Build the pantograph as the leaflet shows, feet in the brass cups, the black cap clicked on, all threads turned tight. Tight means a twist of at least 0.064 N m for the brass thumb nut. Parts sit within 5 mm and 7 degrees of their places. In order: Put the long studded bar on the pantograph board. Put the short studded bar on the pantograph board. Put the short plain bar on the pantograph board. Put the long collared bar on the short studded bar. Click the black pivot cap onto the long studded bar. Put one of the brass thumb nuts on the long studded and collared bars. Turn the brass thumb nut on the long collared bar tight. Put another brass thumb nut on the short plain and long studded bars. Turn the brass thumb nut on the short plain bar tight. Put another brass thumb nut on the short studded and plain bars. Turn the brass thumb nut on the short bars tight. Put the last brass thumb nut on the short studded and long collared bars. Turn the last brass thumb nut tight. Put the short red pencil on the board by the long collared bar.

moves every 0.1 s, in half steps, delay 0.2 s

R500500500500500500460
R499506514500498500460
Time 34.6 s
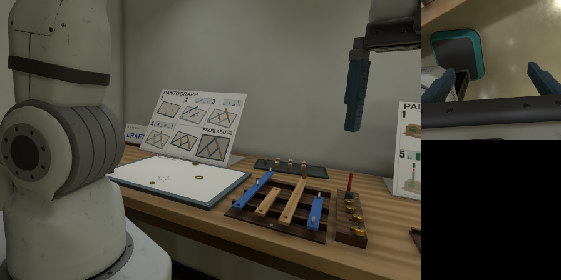C511 R550506307500600500568500427110e465417328

R496514537500496500460
R492522564500494500460
R489532588500492500460
R488538603500492500460
R489540612500490500466
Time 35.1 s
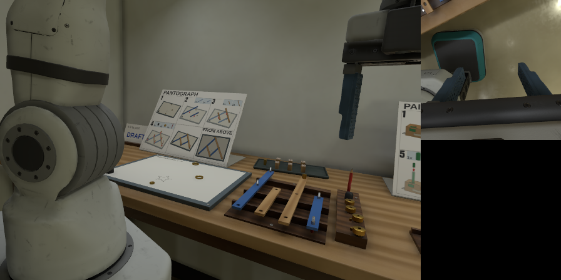C511 R549511319500600500571500430072e463417329

R488542613502490501500
R486542613502490501500
R487542611502490501500
R489542612503490499500
R488544613503490499500
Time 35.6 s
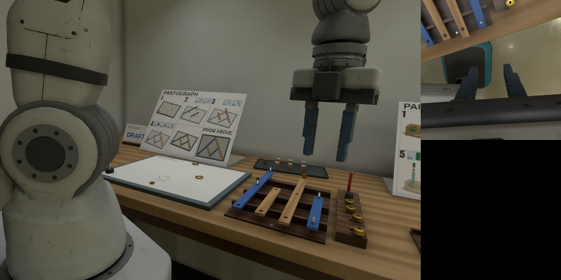C511 R545524353500600499578500438038e467417333

R488542613502490501500
R488542613502490501500
R488542613502488501500
R488542613503488499500
R488542613503490499500
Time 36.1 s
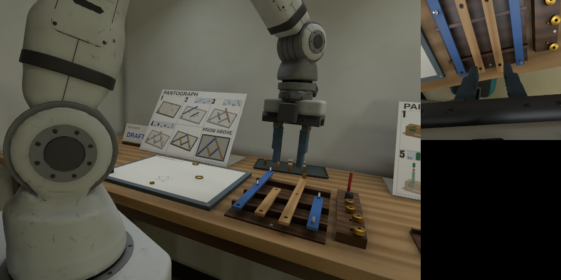C511 R542534381500600499583500445038e477420343

R489546610500490500500
R490550601500490500500
R492548581502492501500
R494540554502494501500
R499526530
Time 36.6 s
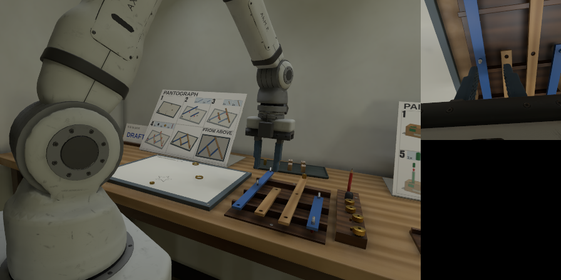C511 R538547408500600499588500453038e487427360

R500510511
hold
R500498500
hold
R499508502
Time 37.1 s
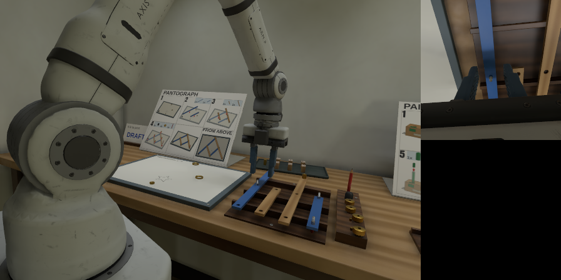C511 R538550412500600500589500454038e489429364

R497520501
R497528501
R498528499
R498522499
R500514500
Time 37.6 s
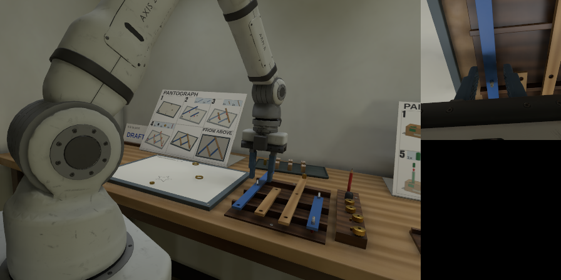C511 R538556412500600500589500454038e491431366

R500508500
hold
hold
R500500500500500500462
hold
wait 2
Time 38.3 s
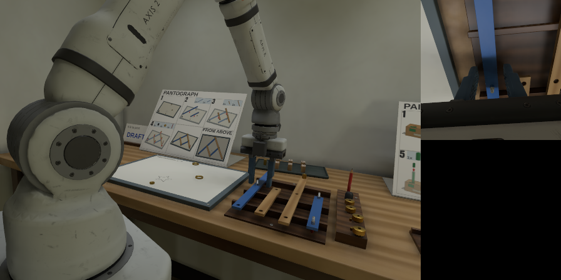C511 R538558412500600500589500454037e492432367

hold
hold
hold
R500492500
R500482500
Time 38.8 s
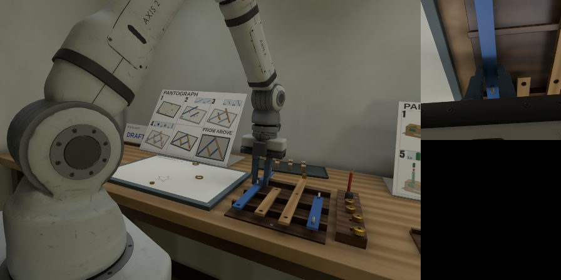C511 R538558412500600500589500454019e492432367

R495468502500502500500
R484456507500506500500
R460450519500512500500
R431452533500520500500
R410466544500524500500
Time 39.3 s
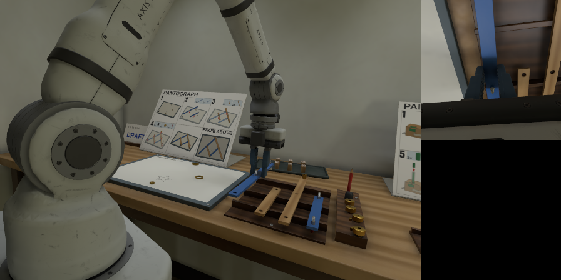C511 R531547415500600500585500448019e486428364

R399486551500524500500
R396498552502522501500
R393500553502522501500
R393500553501524503500
R393500553499524502500
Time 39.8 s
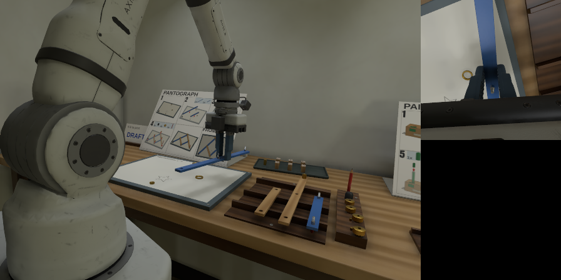C511 R507544427501600500573499432019e473425365

R393500553500524500500
R393500553502524501500
R396508552501522503500
R404522548501522503500
R423530538500520500500
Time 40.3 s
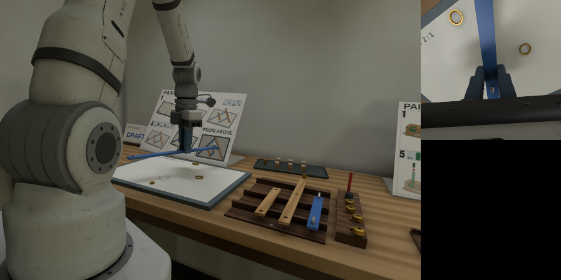C511 R478544441501600500556499417019e463426372

R449532525500514500500
R473524513501508503500
hold
hold
R500500500
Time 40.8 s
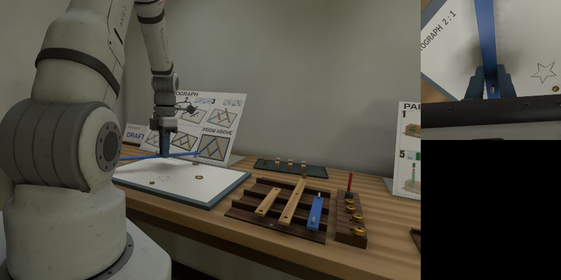C511 R465551447500600500547500411019e459429379

R499504502
R500508500
R500514500
R500518500
R500518500
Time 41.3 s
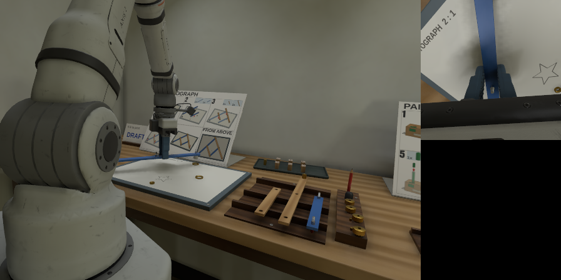C511 R465552447500600500547500411019e459430380

R501516498
R501514498
R500512500
hold
R500502500500500500500
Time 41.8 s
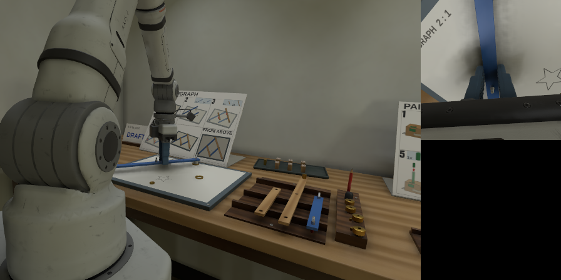C511 R465557447500600500546500411019e460432383

hold
hold
R500502500500502500519
hold
hold
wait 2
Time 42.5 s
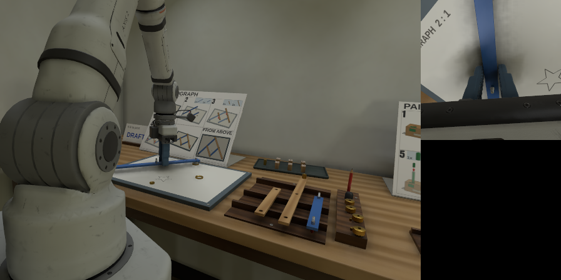C511 R465557447500600500546500411036e460432383

hold
R500494500
R500482500
R504470495500498500500
R511458489500496500500
R532452474500492500500
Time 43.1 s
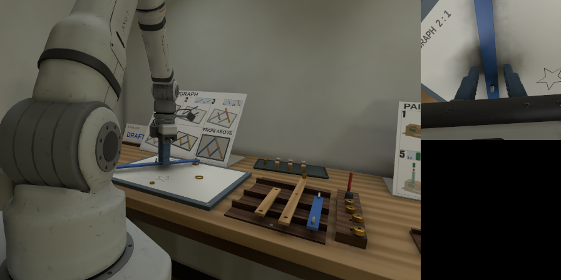C511 R465555447500600500546500411038e460430380

R558454450500486500500
R578466434500484500500
R585484426498484499500
R590496424498482499500
R593500422498482499500
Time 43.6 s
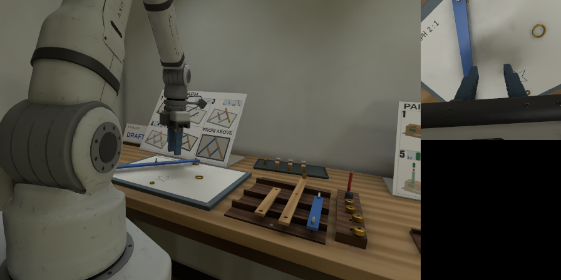C511 R479544435499600500555501417038e464424366

R591500422500484500500
R591500422501484498500
R593500422499484497500
R593500422498484499500
R593502422498484499500
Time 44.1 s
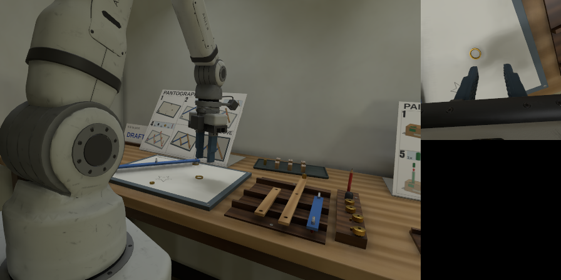C511 R504544414499600501568501426038e471421355

R591502422499482497500
R591500422499482497500
R593500422498484499500
R593502422498484499500
R593502422499484497500
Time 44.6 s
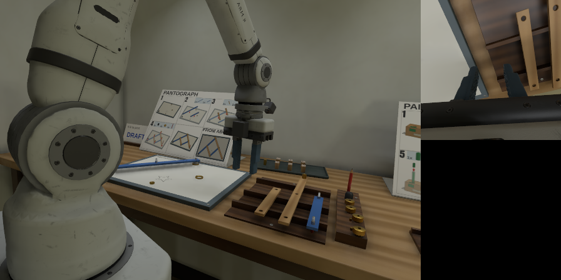C511 R529544393500600500579501438038e479422349

R590506424499484497500
R587514427498484499500
R572524442500486500500
R549530461501490498500
R526524478499494497500
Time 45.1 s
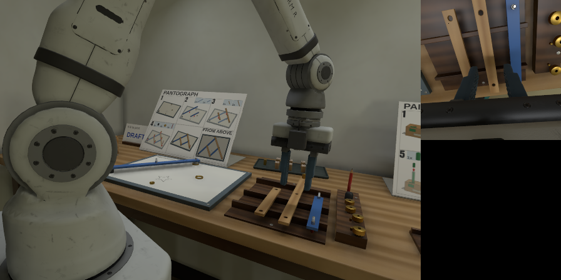C511 R554547372499600501587501451038e492425345

R510512491
hold
hold
R502512501
R502526501
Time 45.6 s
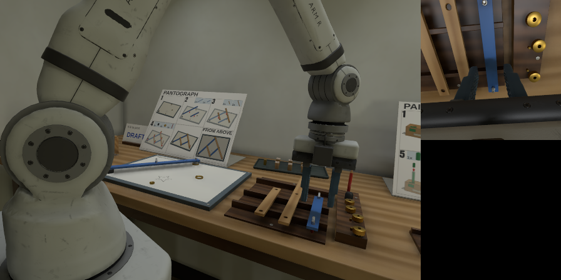C511 R558550369500600500589500454038e495427345

R500532500
R500526500
R498518499
R500512500
hold
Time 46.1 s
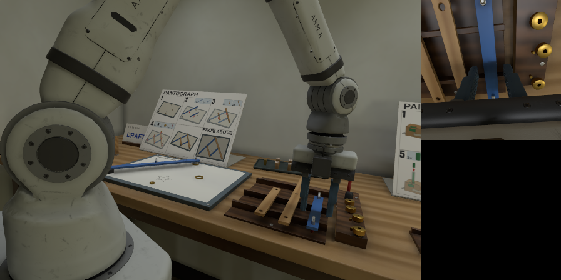C511 R558557369500600500589500454038e500429347

hold
hold
R500500500500500500462
hold
hold
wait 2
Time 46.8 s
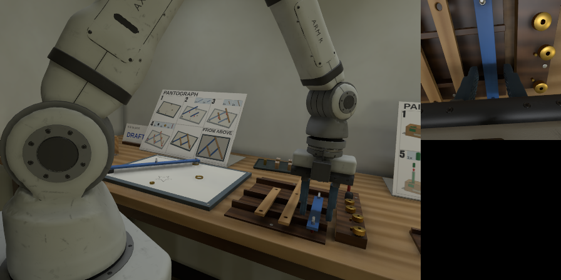C511 R558558369500600500589500454028e500429347

hold
hold
hold
R498494499
R498484499
R495470502500502500500
